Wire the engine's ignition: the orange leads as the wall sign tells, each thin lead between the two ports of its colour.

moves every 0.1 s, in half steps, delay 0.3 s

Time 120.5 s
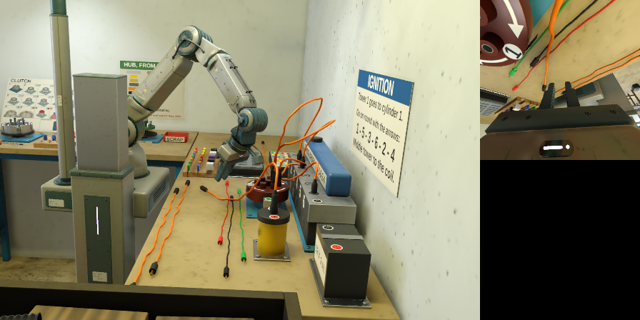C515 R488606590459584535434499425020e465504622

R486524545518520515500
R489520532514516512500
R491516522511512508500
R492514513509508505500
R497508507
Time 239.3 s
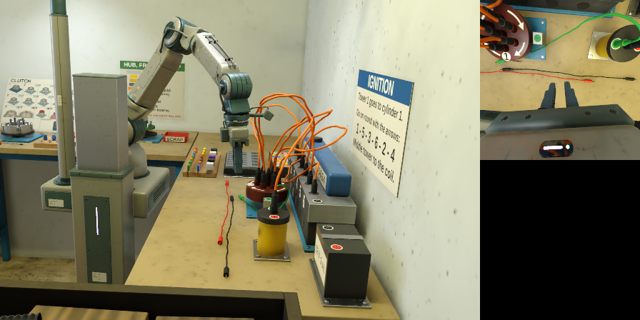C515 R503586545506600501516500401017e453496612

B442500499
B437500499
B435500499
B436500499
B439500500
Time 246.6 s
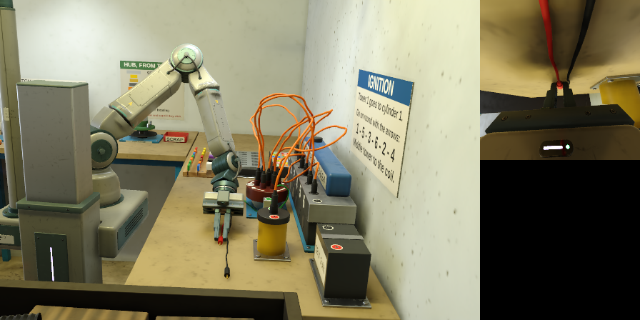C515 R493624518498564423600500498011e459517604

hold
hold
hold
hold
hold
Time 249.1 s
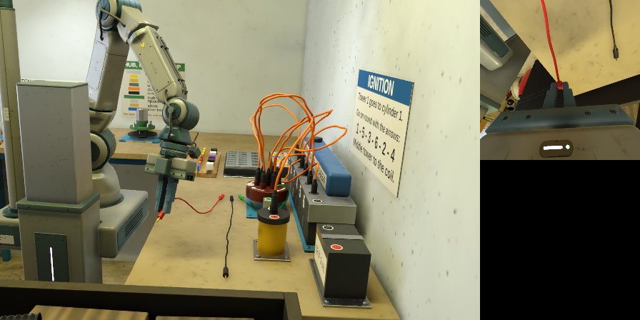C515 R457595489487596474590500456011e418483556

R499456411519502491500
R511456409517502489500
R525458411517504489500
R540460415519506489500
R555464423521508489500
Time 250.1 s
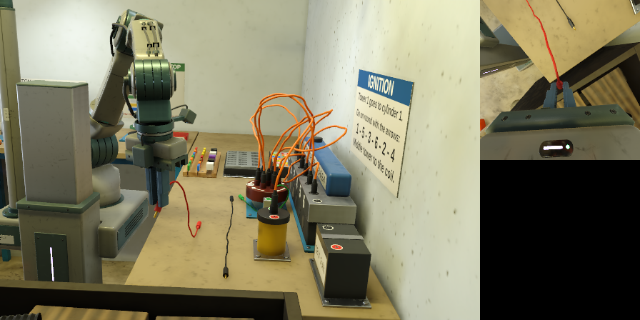C515 R471574446507599510584500445011e440500523

R612498505516526483500
R611502512516526483500
R610506516516526483500
R610510520513526482500
R609512524511524482500
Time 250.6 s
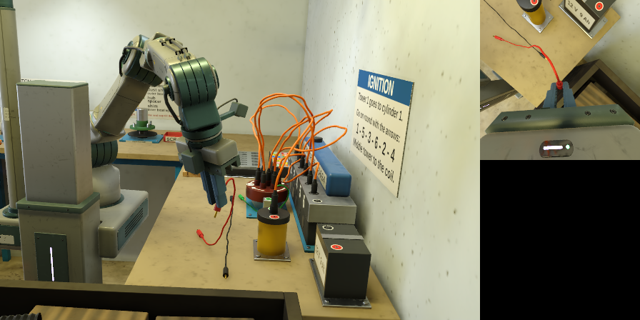C515 R500572445524594524570500428011e448514511

R607514526509524482500
R605520529509522482500
R602524533509520482500
R596526532508520485500
R589526529506518485500
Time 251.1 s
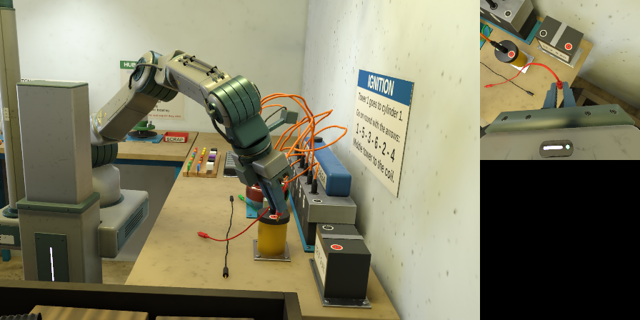C515 R529576452543586527552500415011e455521510

R577526527506514487500
R562524523504510489500
R543518518503506491500
R530514512501504494500
R515508506
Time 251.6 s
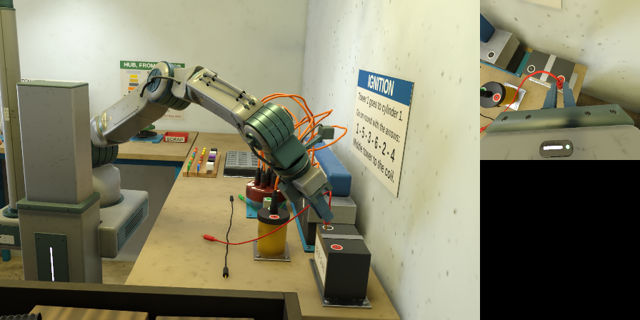C515 R551583459557578525540500408011e462526513

hold
hold
hold
hold
R500498500
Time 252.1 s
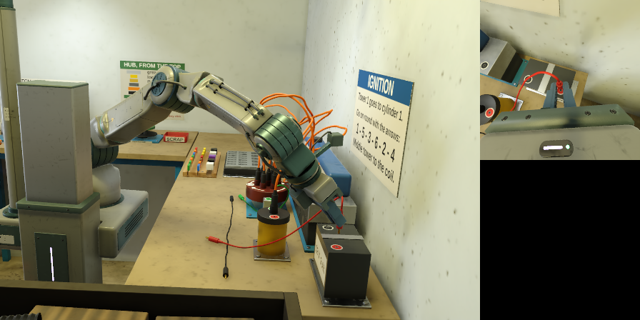C515 R555585461560577524538500407011e463527513

hold
hold
hold
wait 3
R500518502
R500534502e511510504
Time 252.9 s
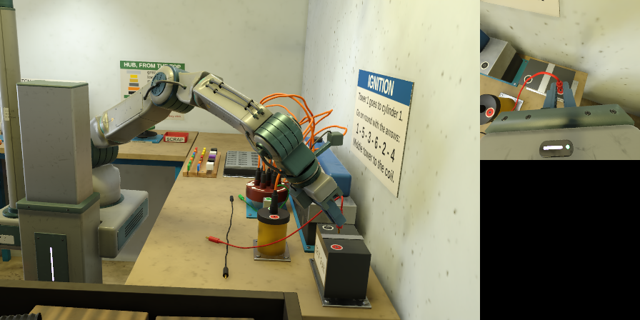C515 R555585461560577524538500408011e463527513

R502538502
R500532502
R498524500
R500516500
R500514500
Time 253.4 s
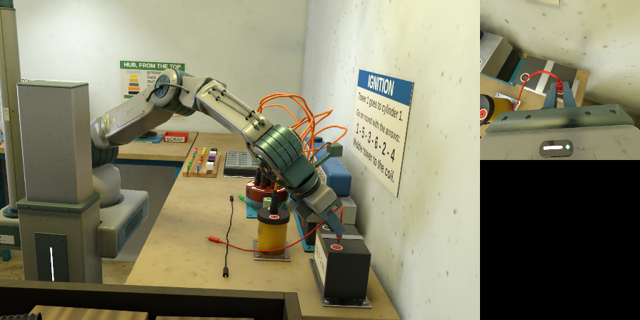C515 R555592461560577524538500408011e465529514

R502516500
R500512500
hold
hold
R502516500
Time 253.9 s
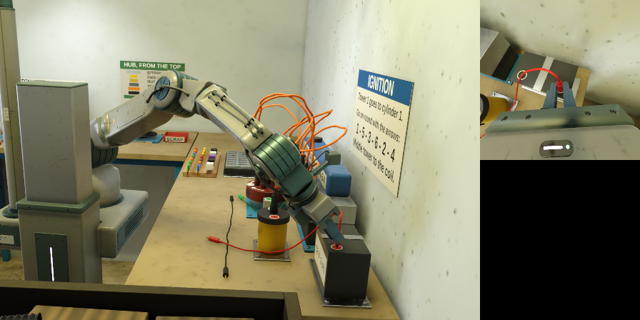C515 R555594461560576524538499408011e465530514

R500524500
R500530500
R502534500
R502534502
hold
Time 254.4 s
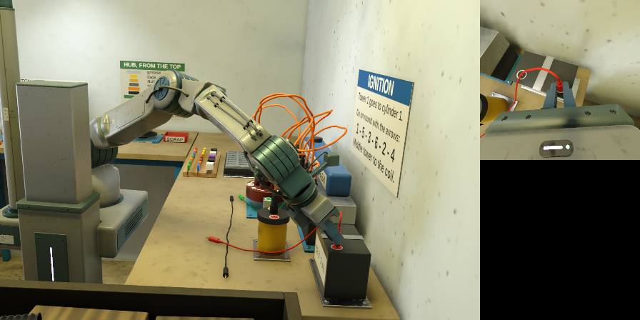C515 R555595461561575524538499408011e465530513

hold
R502512502
R502500502
R502498502
hold
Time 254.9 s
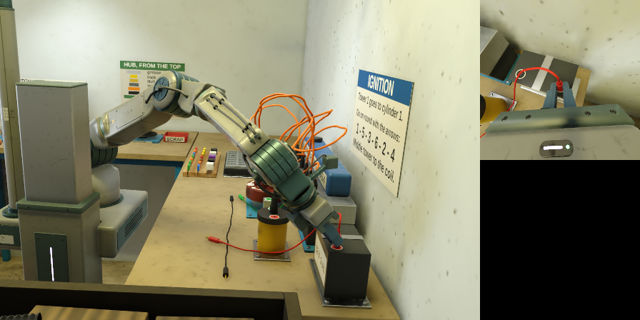C515 R555596461561575524538499407011e465530513

hold
R500498502500500500510
R500498502500500500506
R500498500
hold
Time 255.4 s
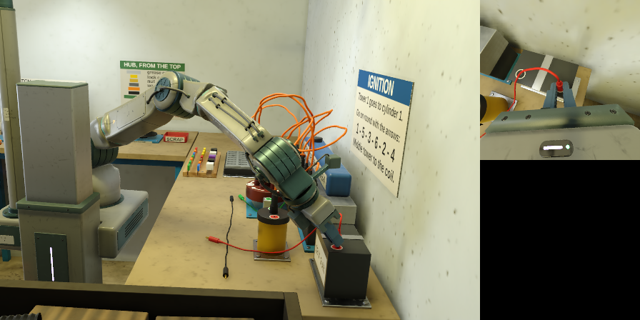C515 R555596461559577524538500407021e465530514

hold
hold
R496496499
R491488495
R483478492
R476474491500502502500
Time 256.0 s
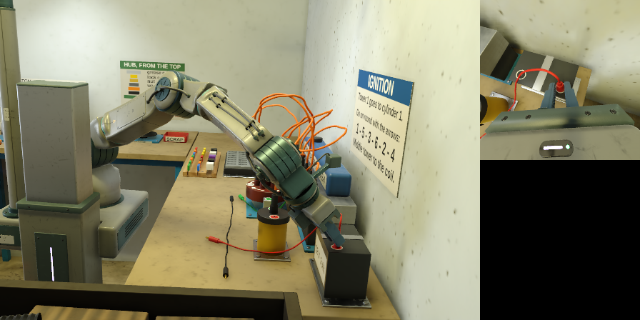C515 R555595461559577524538500407017e465530514

R462476490499506506500
R452478487496512511500
R444484492493518519500
R445490500494522525500
R451496507494524527500
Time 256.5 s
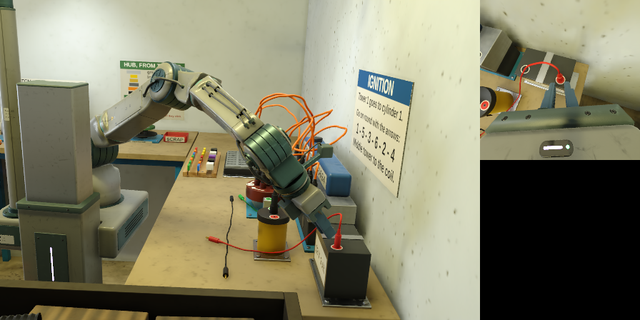C515 R547589458557579520534500406017e461523516

R457498510494526527509
R462500516496526529500
R466504519496524529500
R470506519498524529500
R473506520500526528500
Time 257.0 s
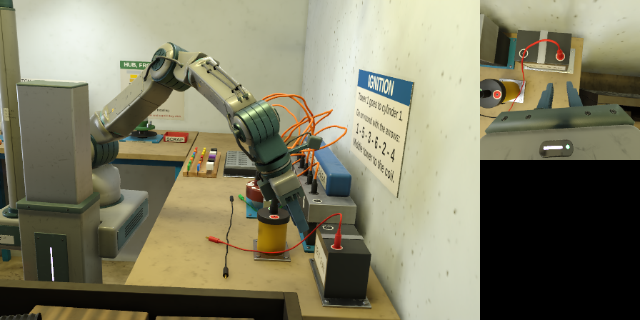C515 R534588460539592505512500401026e461514528

R473508522500526528500
R473508524500524528500
R475508524502524530500
R477508524506524529500
R477510524506526527500
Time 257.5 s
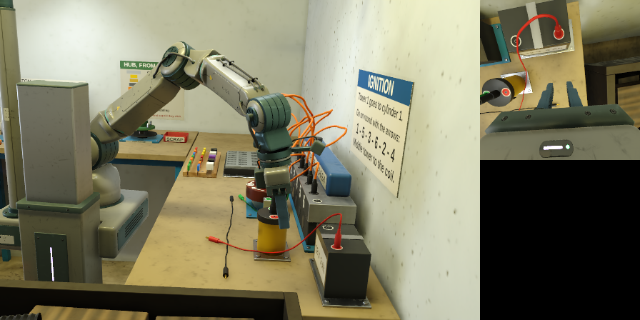C515 R526590466515599498488500401026e466515537

R475510524508526527500
R478508528510524527500e525532502
R478510526510524527500
R478510528510524525500
R478510526512524525500
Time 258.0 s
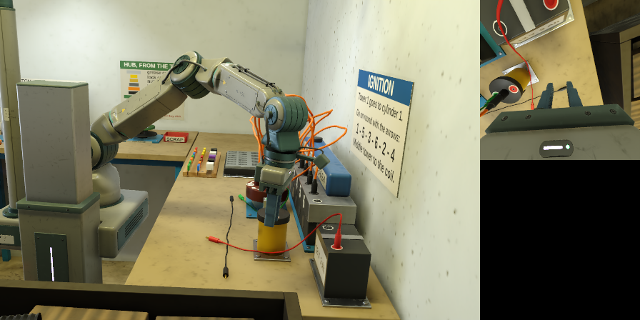C515 R520592473489599504466500406026e473522539

R478510526514526524500
R478514528516526524500
R476514532518524524500
R475516534517524522500
R473520536517524522500
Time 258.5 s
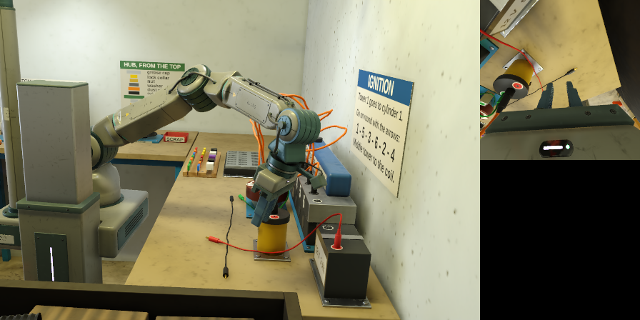C515 R514595480470593520445500417026e477530536

R471524539519526521500
R472528543521526519500
R469532547521524519500e499504490
R466538554521524517500e493494495
R464542554518522515500e491488491
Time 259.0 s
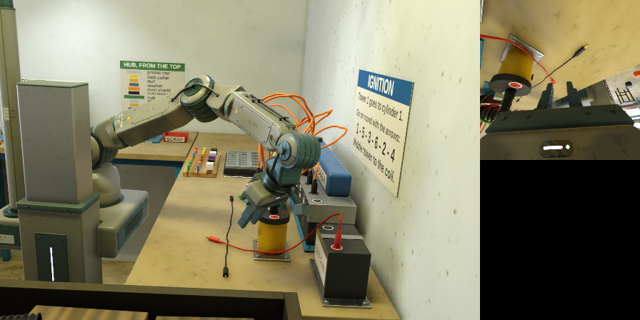C515 R508600489460582541429500430026e478534534

R467544551516518512500
R474538544513514508500
R481530535509510505500
R487522524507506503500
R492512513
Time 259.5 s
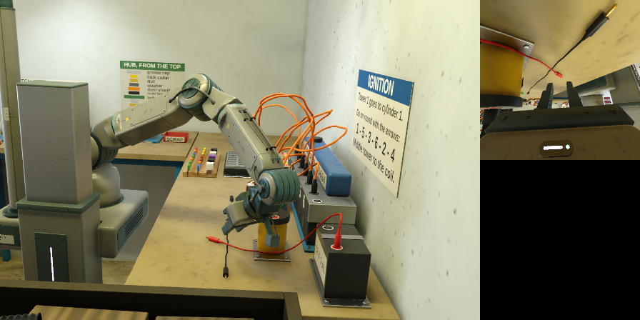C515 R498612503460567563416500446026e477534533

hold
R500500500500500500500
hold
hold
hold
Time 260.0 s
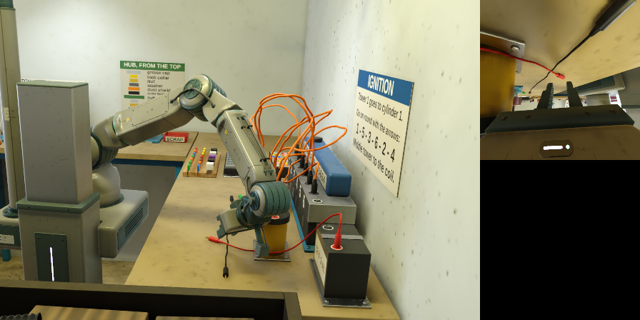C515 R496615507461564566414500449026e478534533

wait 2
R492506511
R483514525
R478522540
R472528545
R474526542
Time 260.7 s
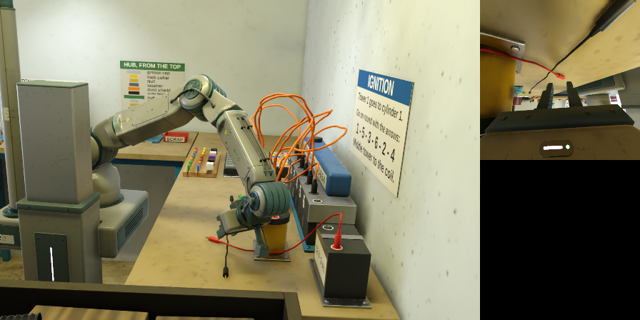C515 R495616508461564566414500449026e478533535

R480520531
R487520522
R490520516
R494516511
R497510507
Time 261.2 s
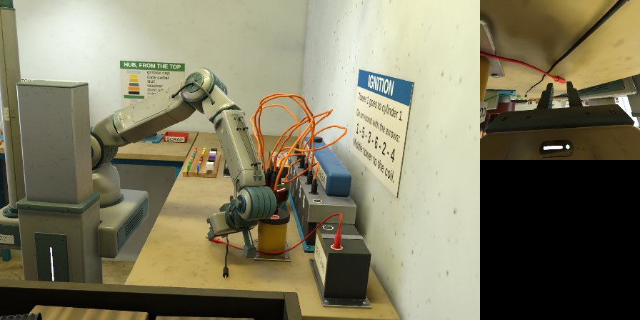C515 R489622518461564566414500449026e478530541

R498506502
hold
R500504500500498500474
hold
hold
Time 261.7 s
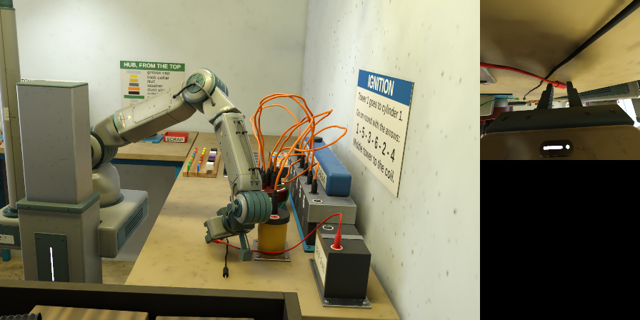C515 R488625520461564566414500449026e479531541

hold
hold
hold
R500486502495496497500
R498468500491490493500
R491450497486482490500
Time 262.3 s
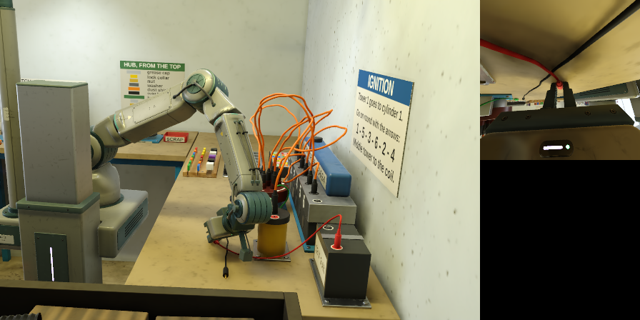C515 R488625520460564565415500448011e479531541

R486444490484476488500
R488444486484474486500
R488450486483472484500
R490454485483472484500
R492458485483472482500
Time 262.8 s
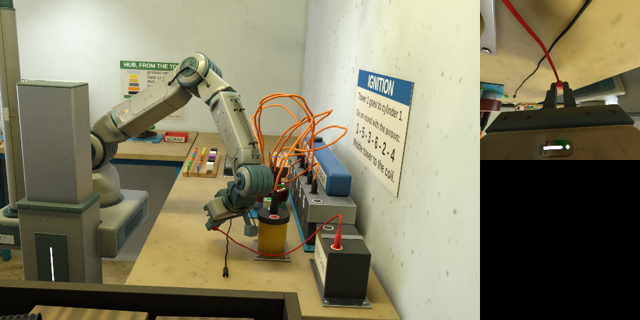C515 R486613518457575550424500434011e472518550

R494462485483472482500
R496466484485472480500
R500470484487472480500
R504470483487472480500
R508472485489472479500
